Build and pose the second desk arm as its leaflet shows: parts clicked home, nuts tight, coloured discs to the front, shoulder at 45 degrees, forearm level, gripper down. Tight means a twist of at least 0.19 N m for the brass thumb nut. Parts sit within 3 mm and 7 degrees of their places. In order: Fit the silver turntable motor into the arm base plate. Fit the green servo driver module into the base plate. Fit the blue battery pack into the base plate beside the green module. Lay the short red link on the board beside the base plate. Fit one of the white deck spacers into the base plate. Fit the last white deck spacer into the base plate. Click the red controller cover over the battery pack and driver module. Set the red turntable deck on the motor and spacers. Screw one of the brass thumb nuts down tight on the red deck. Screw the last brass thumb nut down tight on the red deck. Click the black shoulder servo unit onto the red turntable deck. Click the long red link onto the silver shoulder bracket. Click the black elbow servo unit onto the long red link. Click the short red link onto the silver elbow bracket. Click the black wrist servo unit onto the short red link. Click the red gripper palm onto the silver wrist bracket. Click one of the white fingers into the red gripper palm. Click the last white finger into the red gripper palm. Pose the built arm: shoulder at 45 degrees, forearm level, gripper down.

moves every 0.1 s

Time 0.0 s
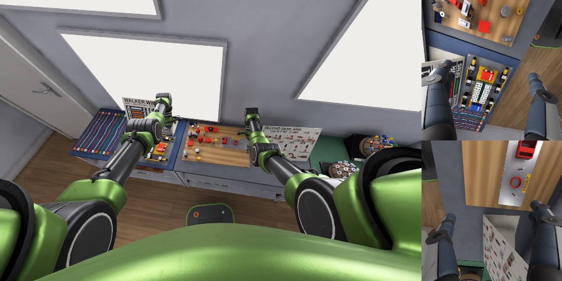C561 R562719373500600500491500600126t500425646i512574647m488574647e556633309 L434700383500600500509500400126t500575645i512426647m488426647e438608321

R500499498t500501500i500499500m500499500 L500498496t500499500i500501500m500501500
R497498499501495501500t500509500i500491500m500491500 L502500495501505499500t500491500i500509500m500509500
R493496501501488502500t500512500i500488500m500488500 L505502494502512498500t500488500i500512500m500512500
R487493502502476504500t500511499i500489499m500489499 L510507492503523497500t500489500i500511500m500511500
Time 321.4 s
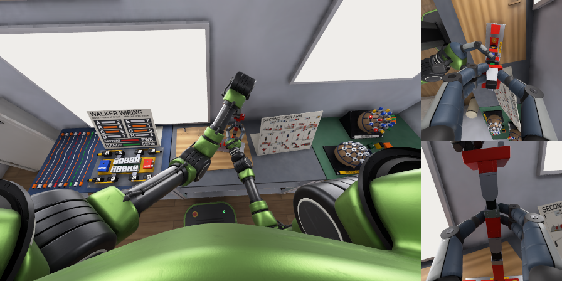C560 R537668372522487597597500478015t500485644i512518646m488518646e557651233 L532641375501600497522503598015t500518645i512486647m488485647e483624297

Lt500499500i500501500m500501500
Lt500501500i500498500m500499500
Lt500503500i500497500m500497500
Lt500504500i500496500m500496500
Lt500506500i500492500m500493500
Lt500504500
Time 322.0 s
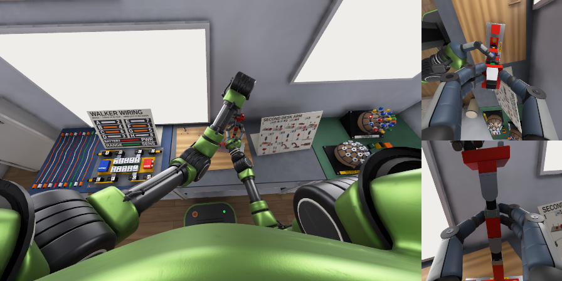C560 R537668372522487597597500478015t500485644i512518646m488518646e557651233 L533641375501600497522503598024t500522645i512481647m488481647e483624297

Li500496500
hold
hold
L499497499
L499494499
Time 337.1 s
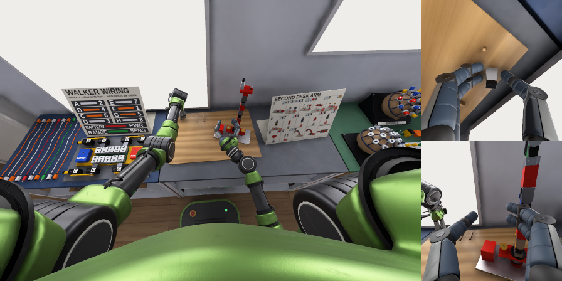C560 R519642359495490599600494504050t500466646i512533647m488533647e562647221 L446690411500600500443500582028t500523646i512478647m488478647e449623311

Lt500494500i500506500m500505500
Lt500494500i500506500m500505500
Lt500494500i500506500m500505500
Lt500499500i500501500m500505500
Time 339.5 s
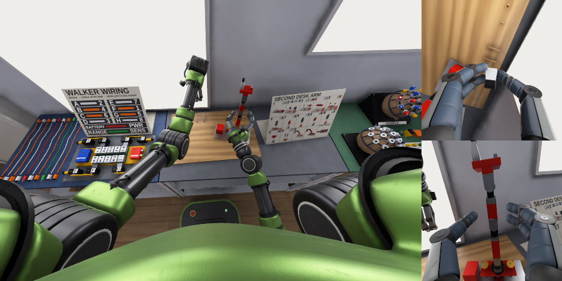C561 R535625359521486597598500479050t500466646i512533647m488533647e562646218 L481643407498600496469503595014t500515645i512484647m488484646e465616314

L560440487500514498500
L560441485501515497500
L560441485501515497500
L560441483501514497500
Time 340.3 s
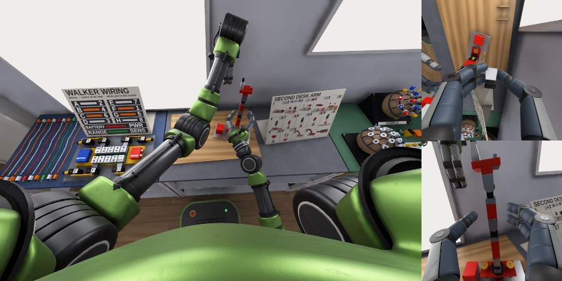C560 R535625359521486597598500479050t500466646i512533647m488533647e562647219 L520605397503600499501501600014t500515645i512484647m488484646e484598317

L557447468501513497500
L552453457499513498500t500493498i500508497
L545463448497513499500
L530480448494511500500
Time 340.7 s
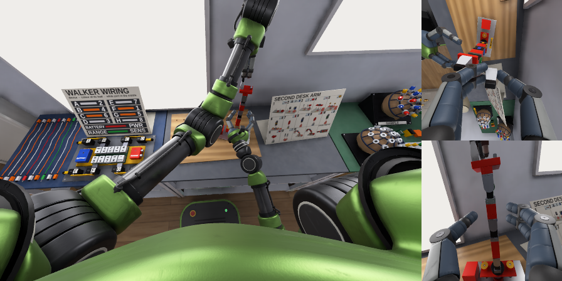C560 R535625359521486597598500479050t500466646i512533647m488533647e562647219 L538590385505600498515501599014t500516645i512485647m488484646e494590315

L514497454494508502500
L503509469495505502500
L499512483
L499509493
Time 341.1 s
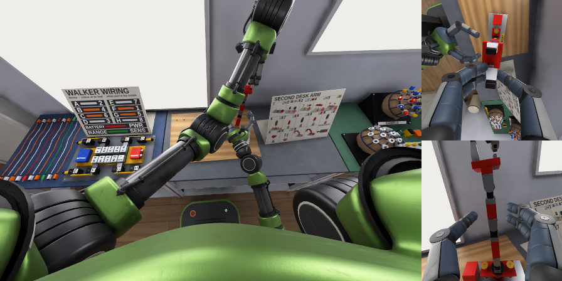C560 R534625359521486597598500479050t500466646i512533647m488533647e562647219 L542591374503600492522507597014t500516646i512485647m488484646e497593311

L499505497
hold
hold
hold
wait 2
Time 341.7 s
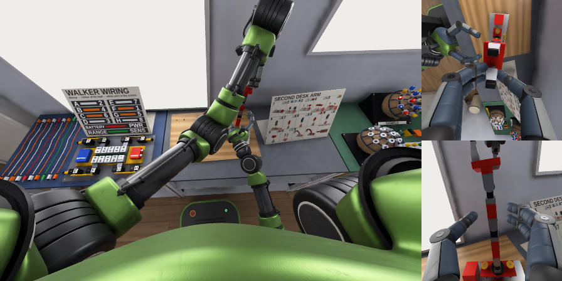C560 R534625359521486597598500479050t500466646i512533647m488533647e562647219 L542592373503600492523507597014t500516646i512485647m488484646e497594311

R499498505500501500500
R499497512
R501496522
R504495528
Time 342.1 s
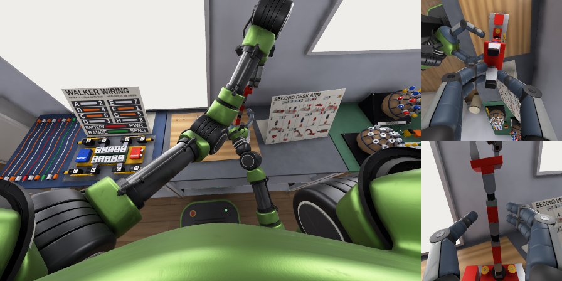C560 R535624363521486597598500478050t500466646i512533647m488533647e561648222 L542592373503600492523507597014t500516646i512485647m488484646e497594311

R505495528
R505495523
R503497516
R502497510
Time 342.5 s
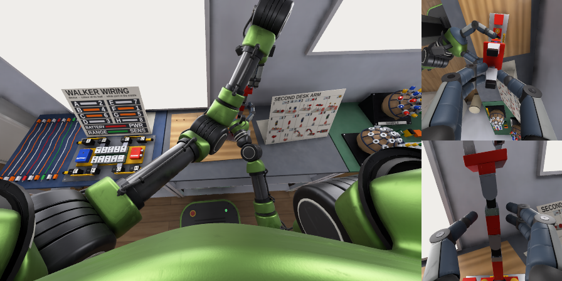C561 R536623371521486597598500478050t500466646i512533647m488533647e557650230 L542592373503600492523507597014t500516646i512485647m488484646e497594311

hold
hold
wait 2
Rt500504500i500496500m500496500
Rt500505500i500495500m500495500
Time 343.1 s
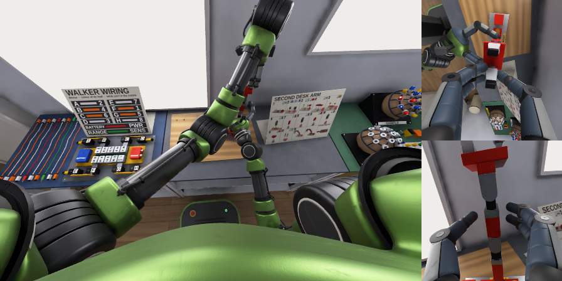C560 R537623372521486597598500478048t500467646i512533647m488532647e557651231 L542592373503600492523507597014t500516646i512485647m488484646e497594311

Rt500505500i500495500m500495500
Rt500505500i500495500m500495500
Rt500505500i500495500m500495500
Rt500505500i500495500m500495500
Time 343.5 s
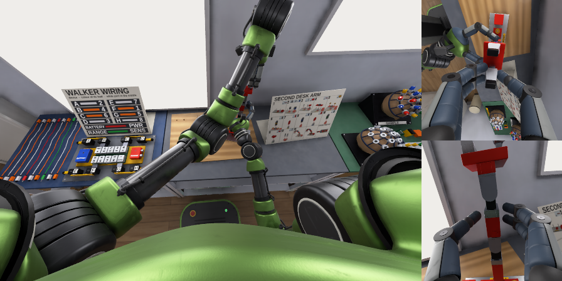C560 R537623372521486597598500478036t500473646i512526647m488526647e557651231 L542592373503600492523507597014t500516646i512485647m488484646e497594311

Rt500505500i500495500m500495500
Rt500505500i500495500m500495500
Rt500505500i500495500m500495500
Rt500505500i500495500m500495500
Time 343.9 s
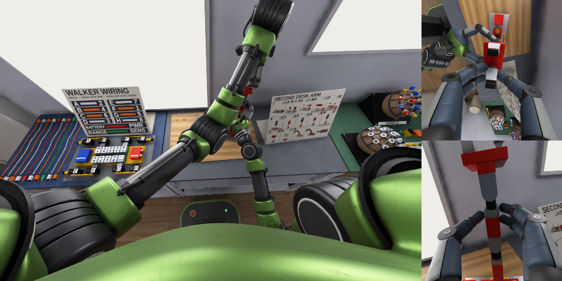C560 R537623372521486597598500478024t500479646i512520647m488520647e557651231 L542592373503600492523507597014t500516646i512485647m488484646e497594311

Rt500505500i500495500m500495500
Rt500505500i500494500m500499500
Rt500507497i500495498m500495498
Rt500519491i500485494m500485494
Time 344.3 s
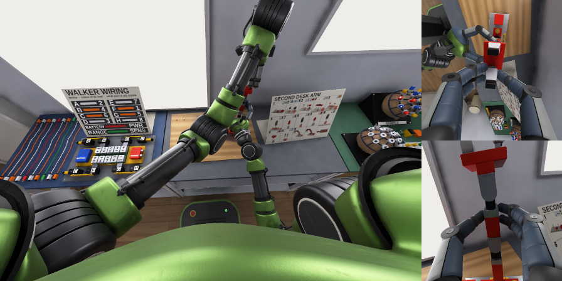C560 R537623372522486597598500478018t500483646i512518647m488518647e557651231 L542592373503600492523507597014t500516646i512485647m488484646e497594311

Rt500529483i500476488m500475489
Rt500531481i500473487m500473487
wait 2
Rt500530483 L498499498501500500500
L497500498503501500500
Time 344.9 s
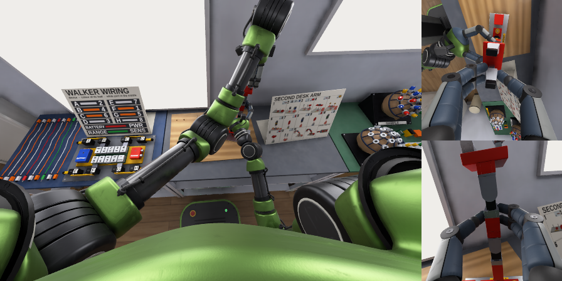C560 R537623372522486597598500478015t500485644i512517646m488517646e557651231 L542592373503600492523507597014t500516646i512485647m488484646e497594311

L496500498504502500500
L496501498504502500500
L497502498503501500500
L498503498
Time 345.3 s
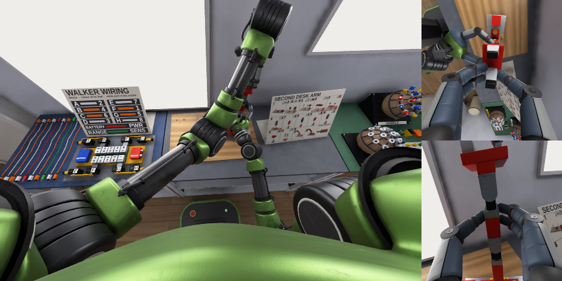C560 R537623372522486597598500478015t500485644i512517646m488517646e557651232 L541593373503600496524503597014t500516646i512485647m488484646e497597310

L499503499
L499504499
L499504499
L499504499
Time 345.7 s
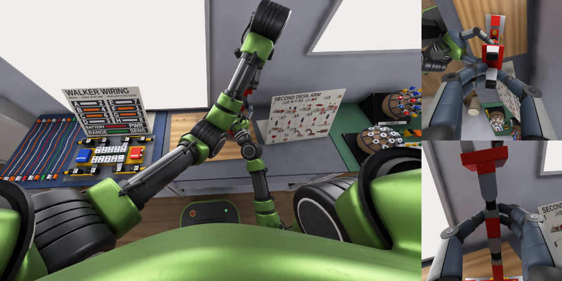C560 R537623372522486597598500478015t500485644i512517646m488517646e557651232 L541594373503600496524503597014t500516646i512485647m488484646e496598309

hold
hold
hold
L498503498
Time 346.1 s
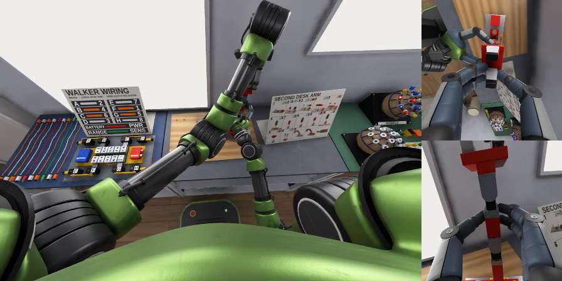C560 R537623372522486597598500478015t500485644i512517646m488517646e557651232 L541595373503600496524503597014t500516646i512485647m488485646e496598309

L498504498
hold
L499502499
L499501499
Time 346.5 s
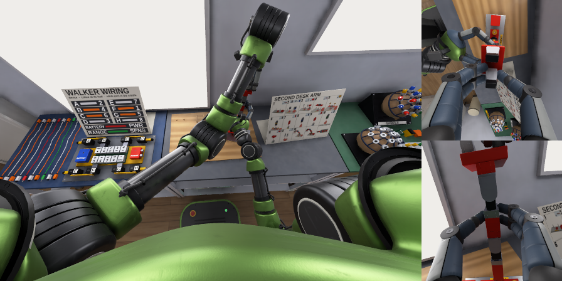C560 R537623372522486597598500478015t500485644i512517646m488517646e557651232 L541596373503600496524503597014t500516646i512485647m488485646e496599309

hold
hold
hold
Lt500496499i500504499m500502500
Lt500501500i500501500m500501500
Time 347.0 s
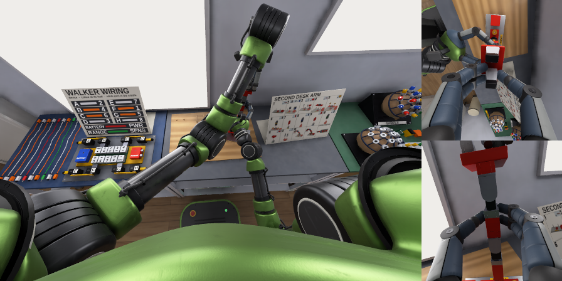C560 R537623372522486597598500478015t500485644i512517646m488517646e557651232 L541596373503600496524503597014t500516646i512485647m488484646e496599309

Lt500501500i500498500m500499500
Lt500503500i500497500m500497500
Lt500503500i500496500m500496500
Lt500507500i500494500m500493500
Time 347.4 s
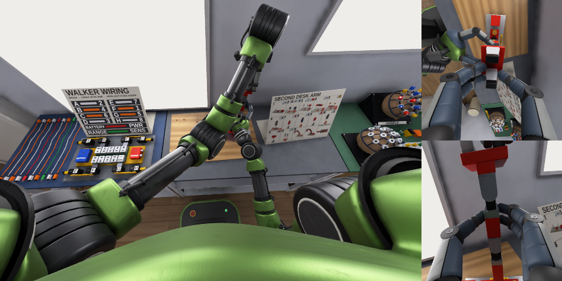C560 R537623372522486597598500478015t500485644i512517646m488517646e557651232 L541596373503600496524503597020t500519646i512482647m488482646e496599309

Lm500495500
Lt500503499m500497500
hold
hold
L499497499
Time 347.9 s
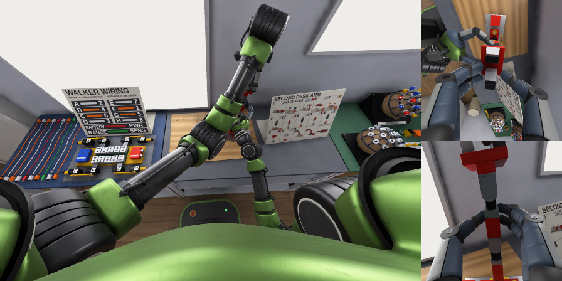C560 R537623372522486597598500478015t500485644i512517646m488517646e557651232 L541596373503600496524503597030t500524645i512477647m488477646e496599309

L499494499
Rt500529484i500473487 L498489499501499499500
L498485499
L498482499502498499500
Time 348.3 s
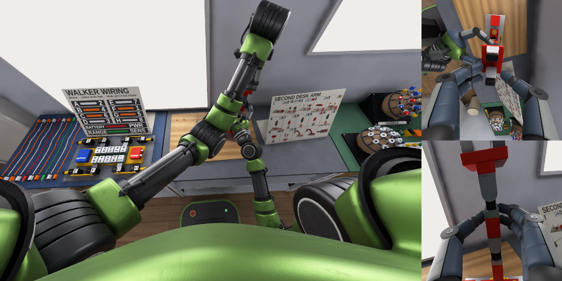C560 R537623372522486597598500478015t500485644i512517646m488517646e557651231 L541594373503600497524502597030t500524645i512477647m488477646e496598309

L498481499502498499500
L498479497502498499500
L497478495
L497480492
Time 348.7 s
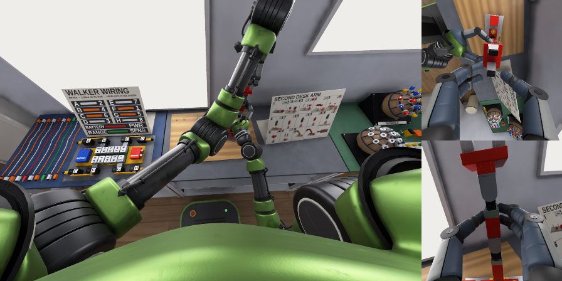C560 R537623372522486597598500478015t500485644i512517646m488517646e557651231 L540587373505600499522500598030t500524645i512477647m488477646e497595310

L496485488
L496492485
L495499484
L496504487
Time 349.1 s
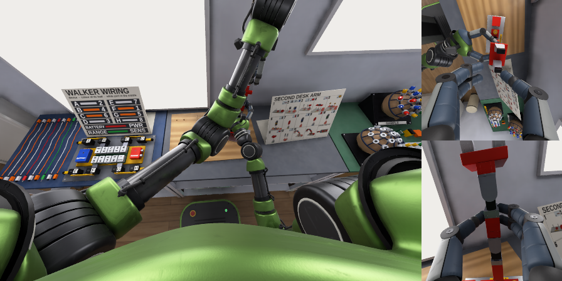C560 R537623372522486597598500478015t500485644i512517646m488517646e557651232 L539584369505600499522500598030t500524645i512477647m488477646e498595309

L497506491
L498508495
L499508497
L499509498
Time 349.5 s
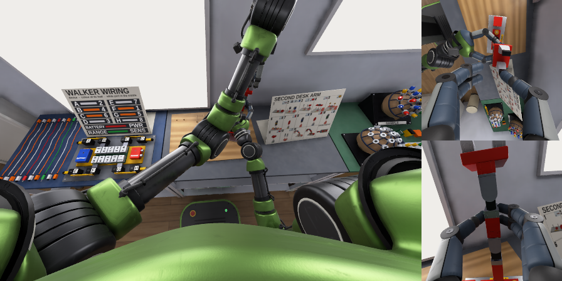C560 R537623372522486597598500478015t500485644i512517646m488517646e557651232 L539586367505600500522499598029t500523645i512477647m488477646e498597309

L499509499499500500500t500501501
L498509499
Lt500502502
L498505499
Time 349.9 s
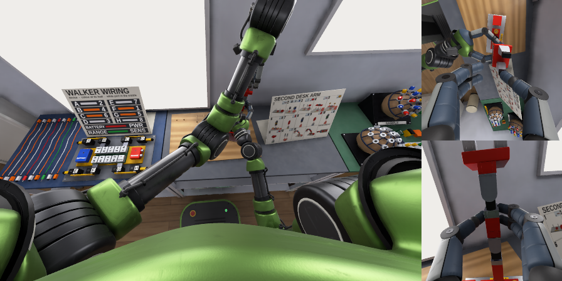C560 R537623372522486597598500478015t500485644i512517646m488517646e557651232 L539586368506600501522498598029t500523644i512477647m488477646e498598308

L499501499
L499497500t500502502
L499493502
L500492507
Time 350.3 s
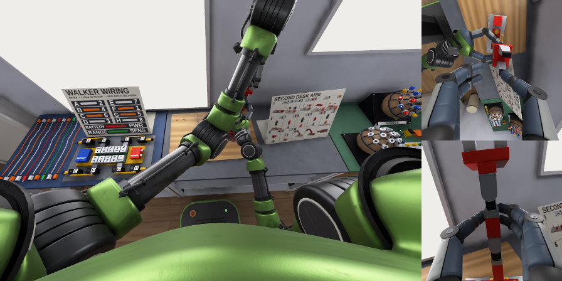C560 R537623372522486597598500478015t500485644i512517646m488517646e557651232 L539585368505600499522499598030t500525646i512477647m488477646e498597309

L502494512
L503502514t500499499
Ri500472486m500473487 L503512513
L502521509
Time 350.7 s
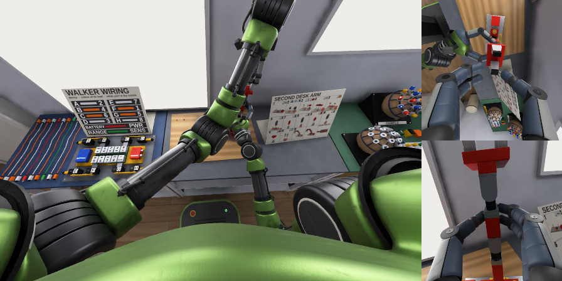C560 R537623372522486597598500478015t500485644i512517646m488517646e557651232 L540586372505600499522500598030t500524646i512477647m488477646e498594310

L501526504
L501526501
L500522499
L500515499
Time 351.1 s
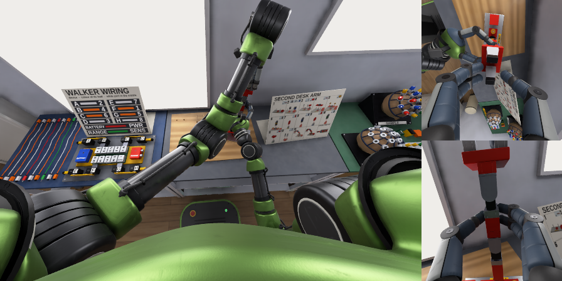C560 R537623372522486597598500478015t500485644i512517646m488517646e557651231 L541594373505600499522500598030t500524646i512477647m488477646e496599309

hold
hold
hold
L499500498
hold
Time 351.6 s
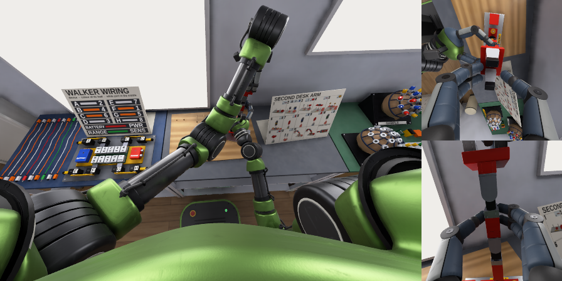C560 R537623372522486597598500478015t500485644i512517646m488517646e557651232 L541596373505600499522500598030t500524646i512477647m488477646e496600308

Lt500495500i500505500m500503501
Li500506500m500504501
Lt500495500i500506500m500505500
Lt500495500i500506500m500506500
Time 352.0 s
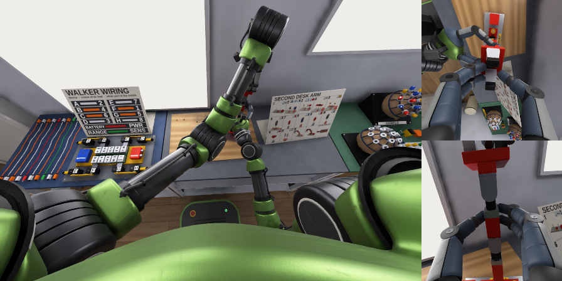C560 R537623372522486597598500478015t500485644i512517646m488517646e557651232 L541596373505600499522500598020t500519646i512483647m488481647e496601308

Lt500495500i500506500m500506500
Lt500495500i500506500m500501500
Lt500500499i500506499
Lt500500499i500506499
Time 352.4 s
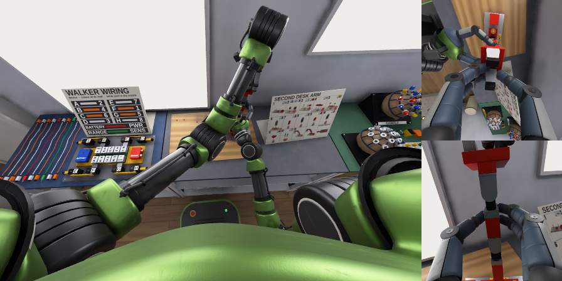C560 R537623372522486597598500478015t500485644i512517646m488517646e557651232 L541596373505600499522500598014t500517646i512490647m488482647e496601308

Li500506500
Li500505500
Lt500498500i500500499m500503499
Lt500495498i500501498m500506498
Lt500496499i500499500m500505499
hold
hold
Li500501499m500505498
hold
hold
Li500499501
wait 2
Rt500528485 L499498499
L499496499
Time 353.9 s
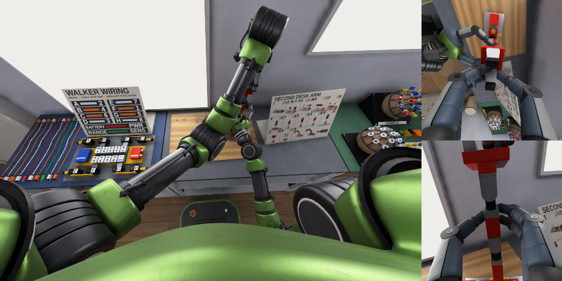C560 R537623372522486597598500478015t500485644i512517646m488517646e557651232 L541596373505600499522500598011t500516645i512493646m488483647e496601308

Lt500496498i500501499
L499495499t500495498i500502499m500506498
hold
Lt500494498i500502499m500507498
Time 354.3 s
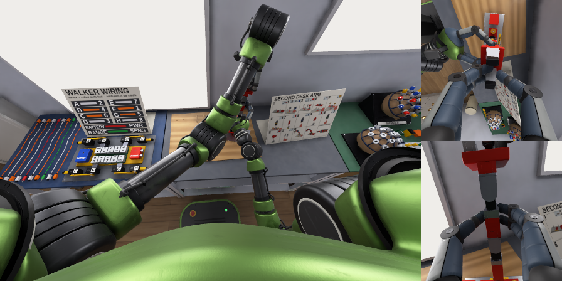C561 R537623372522486597598500478015t500484644i512517646m488517646e557651231 L541595373505600499522500598010t500515645i512494646m488483647e496600308

Li500503499m500508498
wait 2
Rt500515494i500485494m500486495 Lt500497499m500504499
Rt500501500i500499500m500499500 L499499499t500501500i500499500m500500499
Rt500499500i500501500m500501500 Lt500502500i500497501m500498500
Rt500498500i500503500m500503500 L499498499t500503500i500495501m500497500
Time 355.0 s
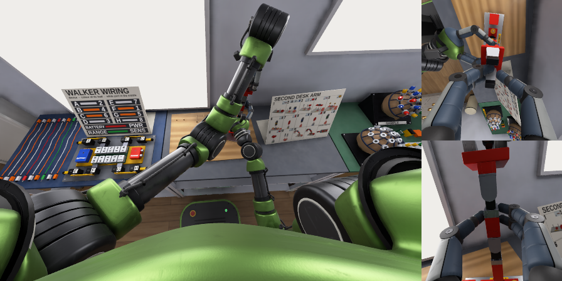C560 R537623372522486597598500478020t500482645i512519647m488519647e557651231 L541595373505600499522500598011t500516645i512495645m488481647e496600308

R498500493t500497500i500503500m500503500 L498493499t500504500i500494500m500496500
R496501486t500492500i500508500m500508500 L498486499t500508500i500487500m500493499
R493503474499500500500t500488500i500510500m500510500 L497475499t500516500i500477501m500486499
R492507464498499500500m500508500 L497469498501498499500t500522500i500471501m500480499
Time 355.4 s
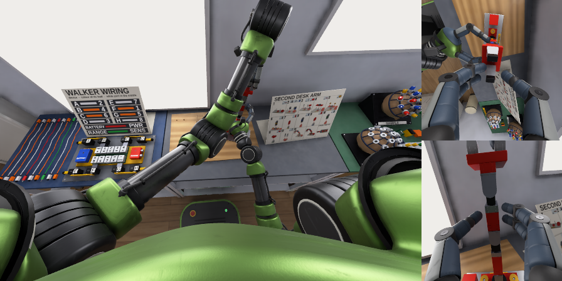C561 R536624367521487597598500478037t500473645i512527647m488527647e558650228 L541590373505600499522500598037t500529645i512478646m488471647e497597309

R491519452493496500500 L497477493510487492500t500522500i500473501m500479500
R492531444488493500500 L497489488519475484500t500514500i500482500m500488500
R492542440484492501500 L496501481527465476500
R494548440481492501500 L494505477531460470500
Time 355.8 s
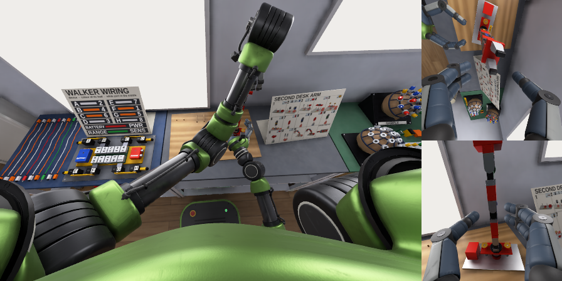C560 R533634350515500599599498485044t500469645i512530647m488530647e564643211 L540587371520595523493478597073t500546645i512456647m488456647e497604305

R495553442480492501500 L492506474532459466500m500499500
R496556443479493500500 L490507473532460462500
R497557444479493500500 L488509475531464460500
R498557443479493500500 L487512478530468460500
